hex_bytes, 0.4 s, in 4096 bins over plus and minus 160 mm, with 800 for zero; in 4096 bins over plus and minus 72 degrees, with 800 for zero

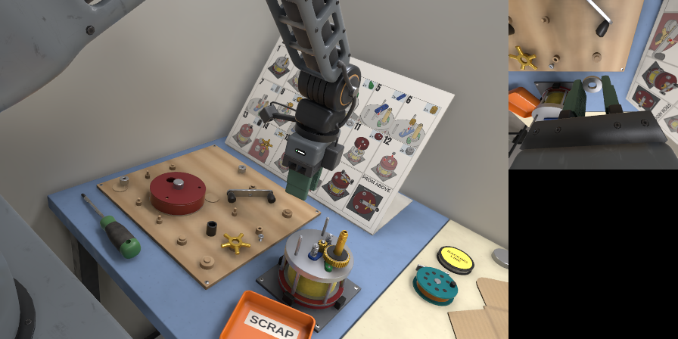R 141 371 572, 0 100 1, 54 -1 84, 28. Base. Camera 455, 8 52 85, 99 -15 0

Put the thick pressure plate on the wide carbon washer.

52E5395D08037FF7F9BD5800800800
